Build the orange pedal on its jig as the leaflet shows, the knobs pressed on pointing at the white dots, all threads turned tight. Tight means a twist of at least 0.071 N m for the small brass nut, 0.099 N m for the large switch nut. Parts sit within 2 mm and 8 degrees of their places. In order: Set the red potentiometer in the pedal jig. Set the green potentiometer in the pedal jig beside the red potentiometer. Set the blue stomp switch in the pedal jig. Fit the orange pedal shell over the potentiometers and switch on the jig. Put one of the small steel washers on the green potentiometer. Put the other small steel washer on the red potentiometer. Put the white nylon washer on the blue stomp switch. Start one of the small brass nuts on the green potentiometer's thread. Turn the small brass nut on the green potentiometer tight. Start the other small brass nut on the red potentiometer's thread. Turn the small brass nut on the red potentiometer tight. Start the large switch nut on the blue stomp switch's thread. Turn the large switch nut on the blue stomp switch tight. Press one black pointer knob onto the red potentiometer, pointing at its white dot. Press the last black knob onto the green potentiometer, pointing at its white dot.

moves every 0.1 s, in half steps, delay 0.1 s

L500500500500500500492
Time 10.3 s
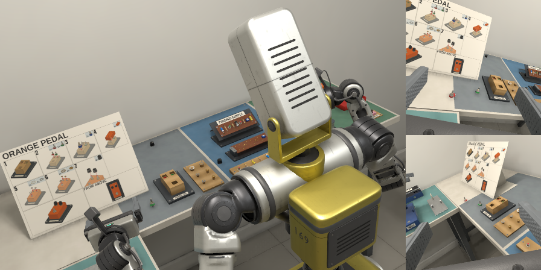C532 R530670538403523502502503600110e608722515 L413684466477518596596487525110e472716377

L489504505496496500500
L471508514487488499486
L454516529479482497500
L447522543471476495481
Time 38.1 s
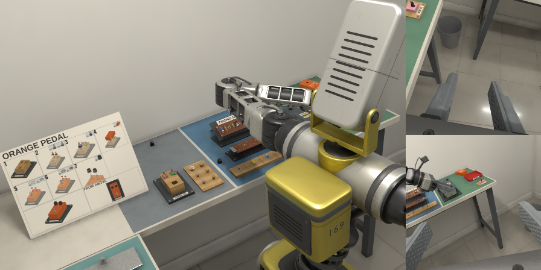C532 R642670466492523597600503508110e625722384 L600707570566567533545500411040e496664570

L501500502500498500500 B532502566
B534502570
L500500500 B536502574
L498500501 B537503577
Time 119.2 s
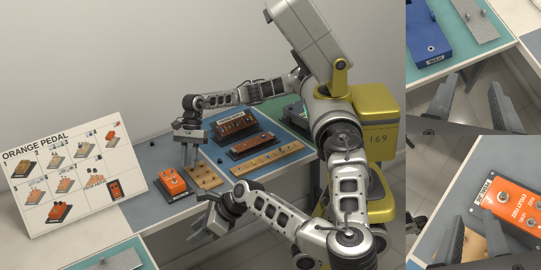C532 R454722553480585451407499537025e518695623 L461707459428567514519500598040e545664394

R541502516533450496500
R539502516532450498500
R531504516532450501500
R525506513532450506500
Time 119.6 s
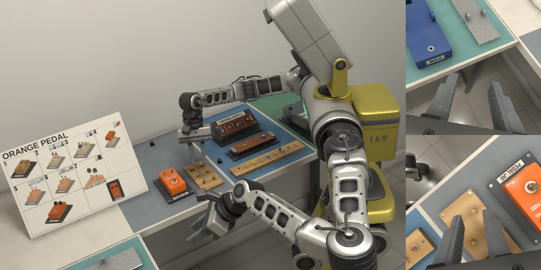C532 R464722557501596473400500494025e513689621 L461707459428567514519500598040e545664394

R519506511529454508500e483470496
R515508512524460508500e489472502
R522520512516472506500e503492508
R528534511509486504500e513508513
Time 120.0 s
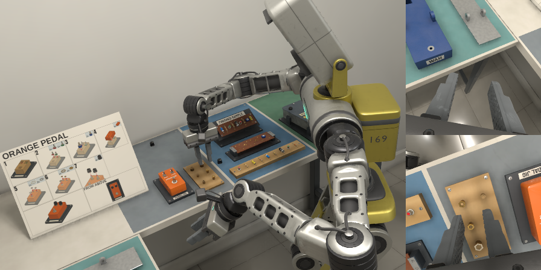C532 R469723560501600496408500460025e510684620 L461708459428568514519500598040e545664394

R523544507
R511546502500498500500
R506540501
R501528502
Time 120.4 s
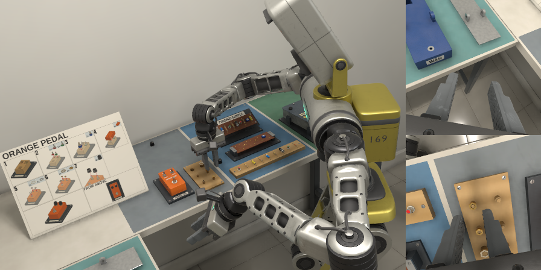C532 R473732562500600500411500454025e512687622 L461707459428567514519500598040e545664394

R500514500
hold
hold
R500510500501502502496
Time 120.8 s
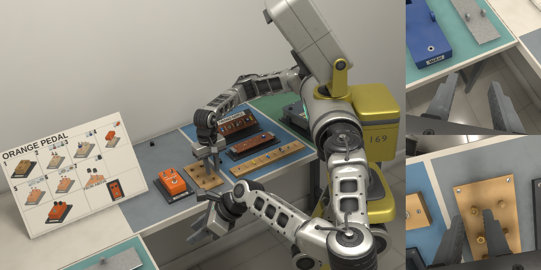C532 R474736562500600500411500454025e513688622 L461707459428567514519500598040e545664394

R499518498501502502494
R499520498
R500518500
R500514500
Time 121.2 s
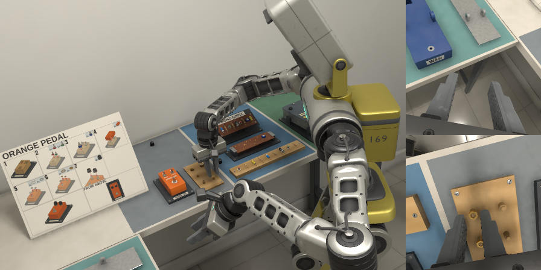C532 R473738562499600500411499454019e513689622 L461707459428567514519500598040e545664394

R500510500
R500506500
hold
hold
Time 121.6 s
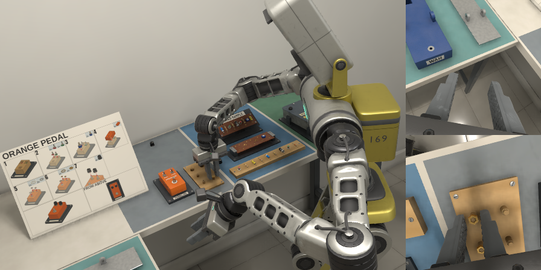C532 R474741562499600500411500454019e514690622 L461707459428567514519500598040e545664394

R500500500500500500495
hold
R500500500500500500496
hold
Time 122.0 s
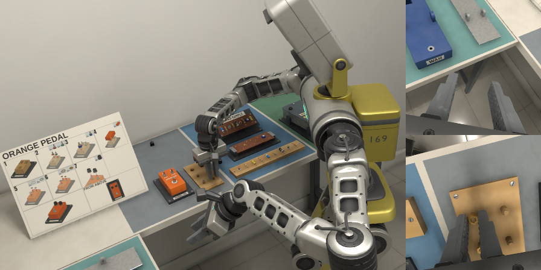C532 R474741562499600500411500454014e514690622 L461707459428567514519500598040e545664394

R500500500500500500497
hold
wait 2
R496480500
R488462500500496500500
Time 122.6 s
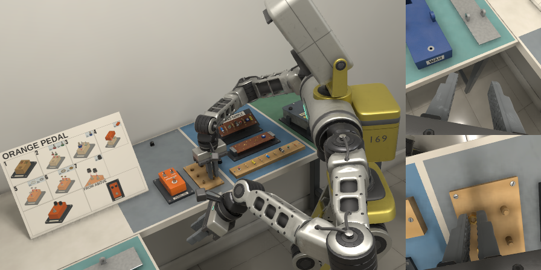C532 R474741562499600500411500454011e514690622 L461707459428567514519500598040e545664394

R469460503500474500500
R447468506500448500500
R426468507500428500500
R413466508500418500500
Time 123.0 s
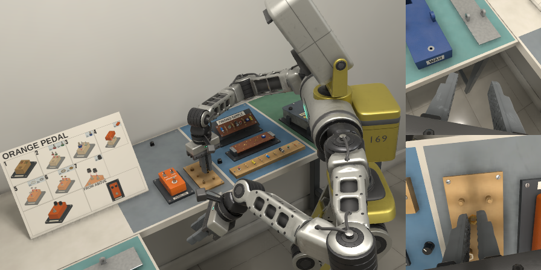C532 R467734562499600500422499438011e510686620 L461707459428567514519500598040e545664394

R413466508500420500500
R420468508500426500500
R431472506501434502500
R439476505501444502500
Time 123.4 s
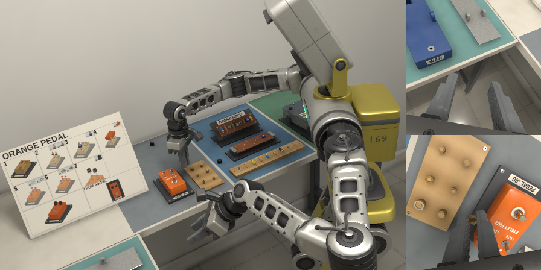C532 R448726564500600500469500405011e503678612 L461707459428567514519500598040e545664394

R454484506501456502500
R469494503500468500500
R482508502500482500500
R491518501
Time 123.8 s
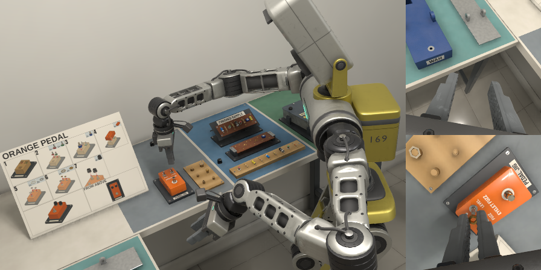C532 R438723565500600500503500400011e499674604 L461707459428567514519500598040e545664394

R498514501
hold
hold
R500502500
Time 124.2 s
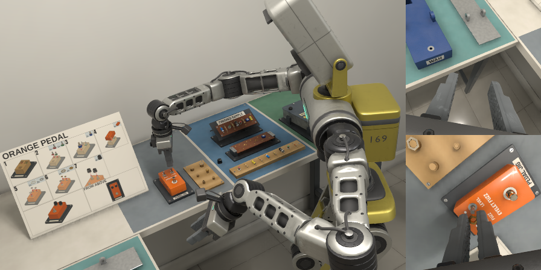C532 R437725565500600500505500400011e498674603 L461707459428567514519500598040e545664394

R500506500
R501508502
R501510502
R500510500
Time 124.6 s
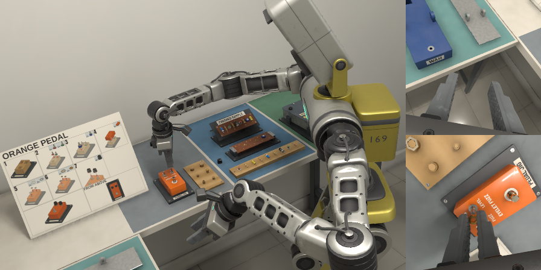C532 R437726566500600500505500400011e498675603 L461707459428567514519500598040e545664394

R500510500
R500510500
R500510500
R500510500
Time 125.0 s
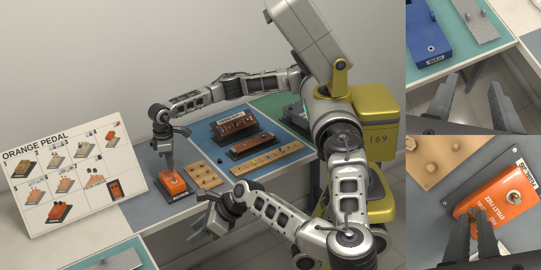C532 R437729566500600500505500400011e499676603 L461707459428567514519500598040e545664394

R500512500
R500512500
R500510500
R500510500
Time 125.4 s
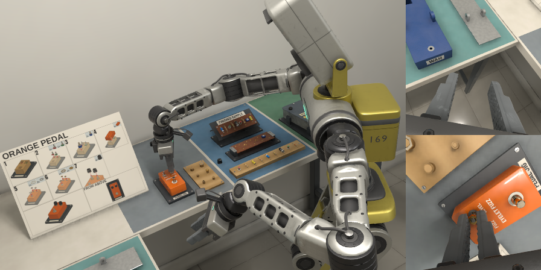C532 R437731566500600500505500400011e499677603 L461707459428567514519500598040e545664394

R500510500
R500510500
hold
hold
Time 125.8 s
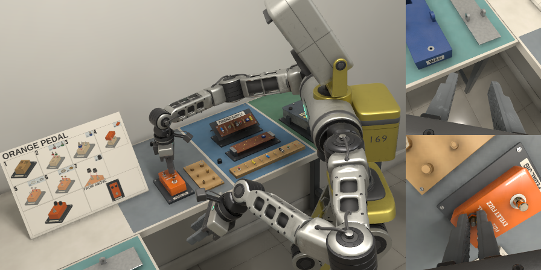C532 R437733566500600500505500400011e499678603 L461707459428567514519500598040e545664394

R500500500
hold
R500500500500508500500
R500500500500548500500
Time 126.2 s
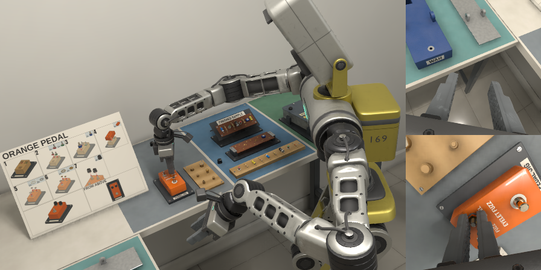C532 R437733566500600500505500400011e499678603 L461707459428567514519500598040e545664394

R500500500500592500500
R500500500500614500500
R500500500500618500500
R500500500500616500500e502514496
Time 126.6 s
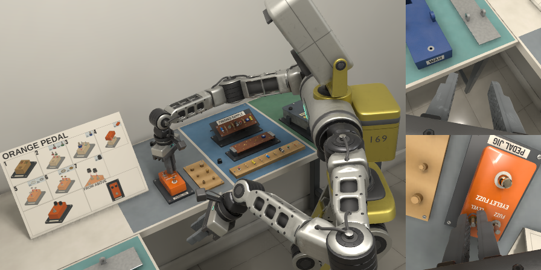C532 R437733566500600500441500420011e499679603 L461707459428567514519500598040e545664394

R500500500500616500500
R500500500500618500500
R500500500500618500500
R500500500500616500500
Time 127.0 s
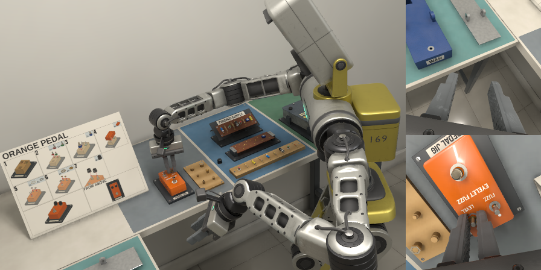C532 R437734566500600500400500495011e499681602 L461707459428567514519500598040e545664394

R500500500500616500500
R500500500500618500500
R500500500500618500500
R500500500502618499500e505516492
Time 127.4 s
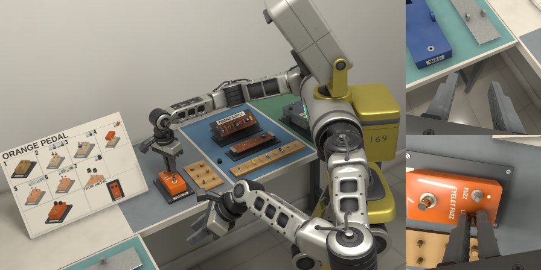C532 R437734566500600500432500574011e500683601 L461707459428567514519500598040e545664394

R500500500502616499500
R500500500500616500500
R500500500500618500500
R500500500500618500500
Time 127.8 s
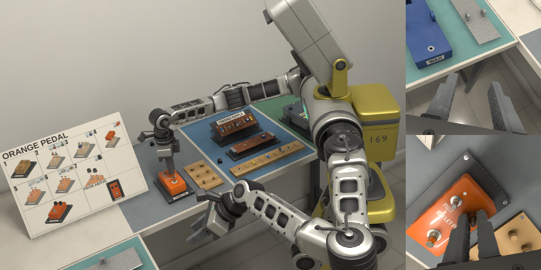C532 R437734566501600500513500599011e500686600 L461707459428567514519500598040e545664394

R500500500500616500500
R500500500500616500500
R500500500502618499500
R500500500502618499500e503518486
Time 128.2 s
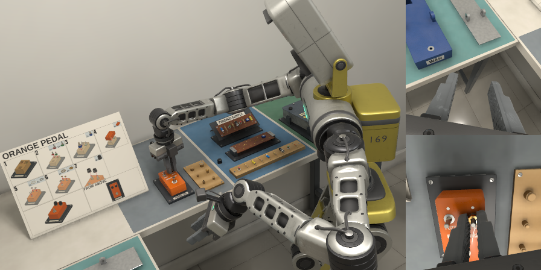C532 R437734566500600499585500553011e501688599 L461707459428567514519500598040e545664394

R500500500500618500500
R500500500500616500500
R500500500500600500507
R500500500500518500500
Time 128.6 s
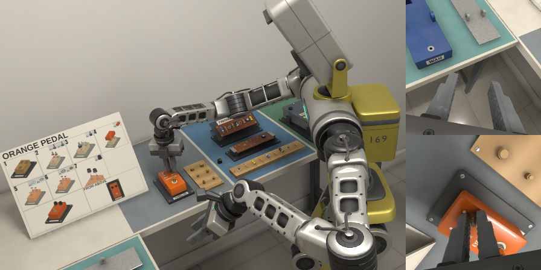C532 R437734566500600499598500478011e501691596 L461707459428567514519500598040e545664394

R500500500500430500500
R500500500500390500500
R500500500500382500500
R500500500500382500500
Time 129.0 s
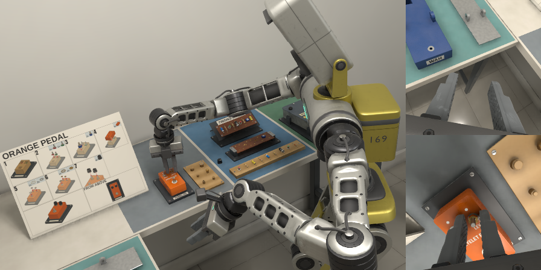C532 R437734566500600500600500506018e501690597 L461707459428567514519500598040e545664394

R500500500500382500500
R500500500500382500500
R500500500500382500500e502492506
R501500502500380500500
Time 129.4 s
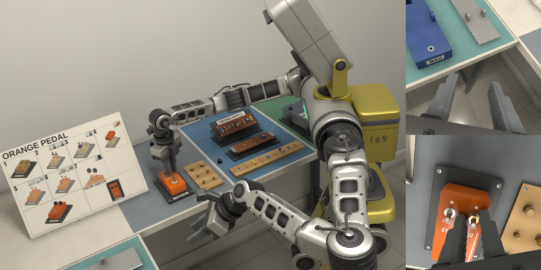C532 R437734566500600500549500587018e500687599 L461707459428567514519500598040e545664394

R500500500500380500500
R500500500500382500500
R500500500500382500500
R500500500500382500500
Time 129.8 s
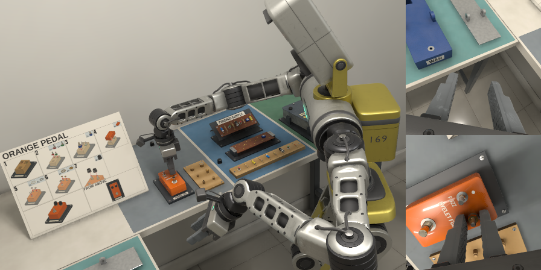C532 R437734566500600501462499593018e500684600 L461708459428567514519500598040e545664394

R500498500499382498500
R500500500499382498500
R498500501500382500500
R500500500498380501500e499498503
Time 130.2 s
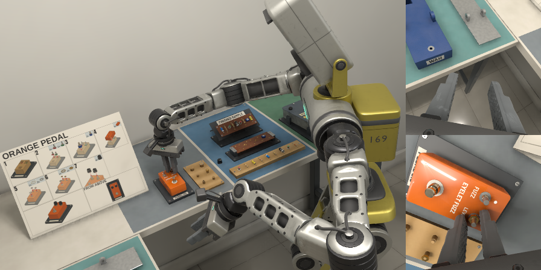C532 R437734566500600501404500529018e499682601 L461708459428567514519500598040e545664394

R500500500500380500500
R500500500500382500500
R500498500500382500500
R500500500500382500500
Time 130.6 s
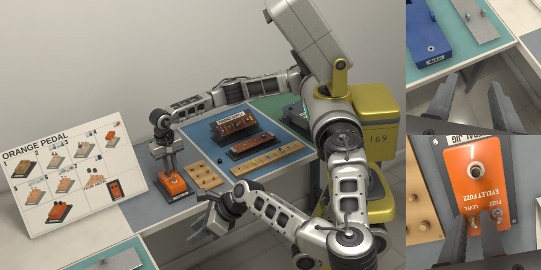C532 R437734566500600500412500453018e499680602 L461707459428567514519500598040e545664394

R500500500500382500500
R500500500500382500500
R500500500500388500500
R500500500500430500500
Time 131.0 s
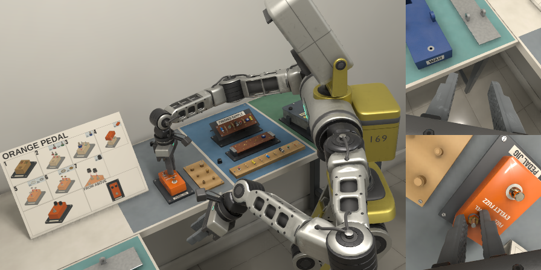C532 R437734566499600500481500402018e499678603 L461707459428567514519500598040e545664394

hold
hold
R500500500502500499500
hold
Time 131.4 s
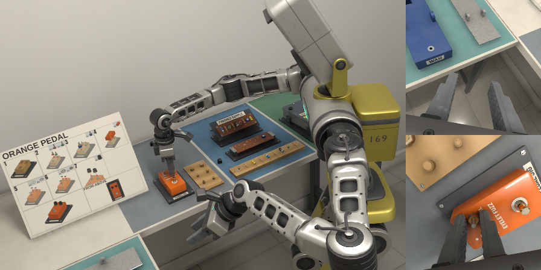C532 R437734566499600500512500401018e499678603 L461707459428567514519500598040e545664394

R500500500500500500500
R500500500500508500495
R500500500500550500500
R500500500500594500496
